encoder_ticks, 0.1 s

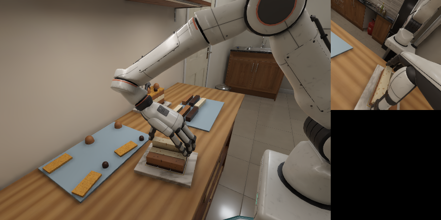R joints -14 34 91 -44 116 148, 511 55 90, 1 -14 -99, -98 -20 2, 136, tips 23 -21 173, 30 147 177, 6 146 178, -18 142 173, -39 139 150. Torso joints 537. Base. Camera 261 506 509, 46 -75 -47, -85 -52 -1
1894,2430,3078,1548,3365,3728,136,23,-21,173,30,147,177,6,146,178,-18,142,173,-39,139,150,537,0,0,2048

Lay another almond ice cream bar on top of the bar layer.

1894,2428,3080,1551,3360,3729,136,23,-22,173,30,148,176,6,148,178,-18,145,173,-39,141,149,537,0,0,2048
